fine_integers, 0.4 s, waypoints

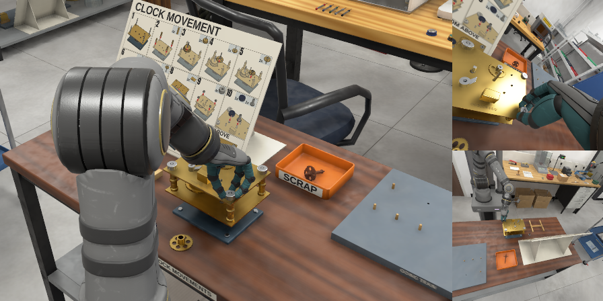R 412 155 119, -1 1 -100, 88 -48 -1, 9, tips 14 29 104, 21 49 105, 6 53 106. Base. Camera -143 -296 702, 63 52 -57, 63 -78 -1
41160,15523,11881,-26866,-16026,22,930,1393,2900,10426,2108,4908,10523,590,5273,10563,0,0,0

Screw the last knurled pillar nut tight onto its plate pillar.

41195,15326,11942,-31420,-1128,36,0,1369,3884,10115,1895,4192,10257,528,4231,10166,-13,-6,0
